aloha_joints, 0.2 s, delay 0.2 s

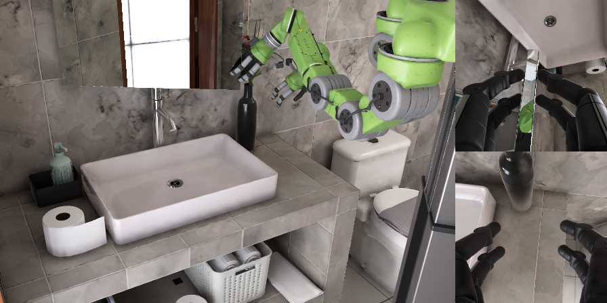R joints 40 -29 66 94 39 -117 126, 424 -487 288, 44 -37 -82, -60 -80 4, 73, tips 18 -45 146, 18 44 147, -18 44 147, -18 -44 147. L joints -56 48 34 42 5 -122 7, 566 -264 436, 67 6 -74, -18 98 -8, 15, tips 18 14 147, 18 -16 147, -18 -16 147, -18 14 146. Torso joints 788. Camera 215 1265 945, 21 -86 -46, -97 -25 3
[-0.984, 0.840, 0.591, 0.732, 0.095, -2.131, 0.120, 0.12, 0.018, 0.014, 0.147, 0.018, -0.016, 0.147, -0.018, -0.016, 0.147, -0.018, 0.014, 0.146, 0.697, -0.514, 1.156, 1.636, 0.685, -2.049, 2.198, 0.58, 0.018, -0.045, 0.146, 0.018, 0.044, 0.147, -0.018, 0.044, 0.147, -0.018, -0.044, 0.147, 0.788]

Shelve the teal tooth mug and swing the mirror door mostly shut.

[-0.982, 0.842, 0.590, 0.732, 0.097, -2.129, 0.118, 0.25, 0.018, 0.024, 0.147, 0.018, -0.025, 0.147, -0.018, -0.025, 0.147, -0.018, 0.024, 0.146, 0.693, -0.511, 1.155, 1.632, 0.682, -2.048, 2.200, 0.57, 0.018, -0.045, 0.146, 0.018, 0.044, 0.147, -0.018, 0.044, 0.147, -0.018, -0.045, 0.147, 0.788]
